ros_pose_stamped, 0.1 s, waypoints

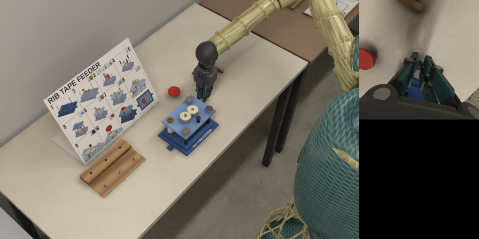R 651 -204 48, 1 0 -100, -100 8 -1, 14. Base. Camera 154 985 1486, 28 -56 -78, -89 -46 0
pose: {position: {x: 0.6515, y: -0.2045, z: 0.0480}, orientation: {x: -0.677, y: 0.736, z: -0.002, w: 0.002}}
gripper: {position: 0.0135}
base: {forward: 0.0000, left: 0.0000, turn_left: 0.000}

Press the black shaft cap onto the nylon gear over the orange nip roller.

pose: {position: {x: 0.6502, y: -0.1934, z: 0.0887}, orientation: {x: -0.674, y: 0.739, z: 0.002, w: 0.000}}
gripper: {position: 0.0001}
base: {forward: -0.0001, left: 0.0001, turn_left: 0.001}
